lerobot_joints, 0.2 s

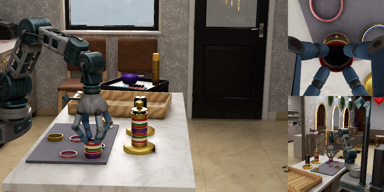R joints 36 -7 26 89 0 65 -67, 567 -296 972, 0 0 -100, 78 63 0, 40, tips 0 -29 156, 30 0 156, 0 30 156, -29 0 155. Torso joints 592. Base. Camera 983 -1840 1494, -15 96 -23, 99 15 0
{"j1.pos": 35.6, "j2.pos": -7.3, "j3.pos": 26.1, "j4.pos": 89.2, "j5.pos": -0.1, "j6.pos": 64.5, "j7.pos": -67.0, "grip.pos": 25, "thumb_x.pos": 0.0, "thumb_y.pos": -28.9, "thumb_z.pos": 155.6, "index_x.pos": 29.9, "index_y.pos": 0.0, "index_z.pos": 155.6, "middle_x.pos": 0.0, "middle_y.pos": 29.9, "middle_z.pos": 155.7, "ring_x.pos": -29.0, "ring_y.pos": 0.0, "ring_z.pos": 155.2, "t1.pos": 592.1, "forward.pos": 0.0, "left.pos": 0.0, "turn_left.pos": 0.0}

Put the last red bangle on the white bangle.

{"j1.pos": 35.6, "j2.pos": -7.4, "j3.pos": 26.3, "j4.pos": 89.3, "j5.pos": -0.1, "j6.pos": 64.4, "j7.pos": -67.0, "grip.pos": 42, "thumb_x.pos": 0.0, "thumb_y.pos": -44.3, "thumb_z.pos": 157.6, "index_x.pos": 43.9, "index_y.pos": 0.0, "index_z.pos": 157.6, "middle_x.pos": 0.0, "middle_y.pos": 43.9, "middle_z.pos": 157.7, "ring_x.pos": -43.7, "ring_y.pos": 0.0, "ring_z.pos": 157.2, "t1.pos": 592.1, "forward.pos": 0.0, "left.pos": 0.0, "turn_left.pos": 0.0}
